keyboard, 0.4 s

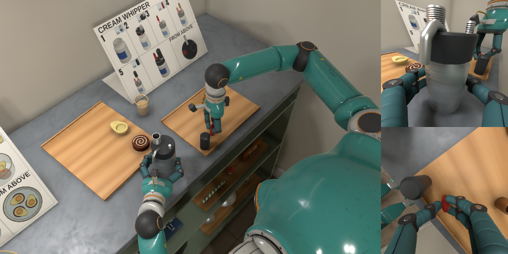R 70 915 733, -1 100 0, -27 0 96, 6, tips 0 -13 145, 12 10 147, -12 10 146. L -90 908 597, 10 19 98, 99 0 -10, 65, tips 0 44 145, 12 -38 147, -12 -38 146. Base. Camera 963, 0 78 63, 100 1 0

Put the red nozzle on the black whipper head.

R> a1 r25 q3 x6 index 0 1 0 middle 0 2 1 L> x15
